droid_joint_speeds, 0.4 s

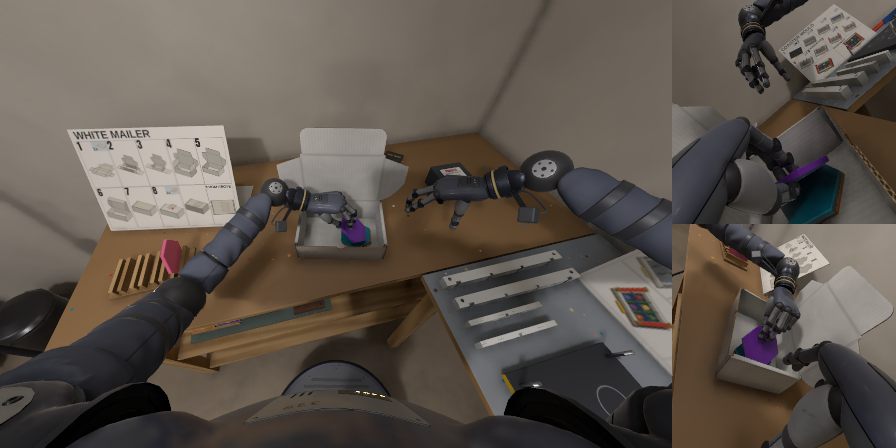R joints 63 71 -67 107 114 -52 -47, 489 -234 157, 7 19 -98, 35 92 21, 96, tips 15 -12 123, 24 106 124, 6 107 125, -10 41 66, -22 39 60. L joints 38 18 -38 79 96 -66 -67, 526 -28 70, -1 -52 -85, 1 85 -52, 4, tips 15 -35 125, 24 -54 126, 6 -55 124, -10 -43 56, -22 -42 51. Torso joints 702. Base. Head 1 52. Camera 125 1 586, 62 1 -79, 1 -100 0

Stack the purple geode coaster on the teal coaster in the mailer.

[0.00, -0.01, 0.00, -0.01, 0.00, -0.01, 0.00, 0.00, 0.000, 0.000, 0.000, 0.000, 0.000, 0.000, 0.000, 0.000, 0.000, 0.000, 0.000, 0.000, 0.000, 0.000, 0.000, 0.02, 0.02, -0.06, -0.03, -0.10, -0.01, 0.02, 1.00, 0.000, 0.000, 0.000, 0.000, 0.000, 0.000, 0.000, 0.000, 0.000, 0.000, 0.000, 0.000, 0.000, 0.000, 0.000, -0.001, 0.000, 0.000, 0.000, 0.00, 0.00]
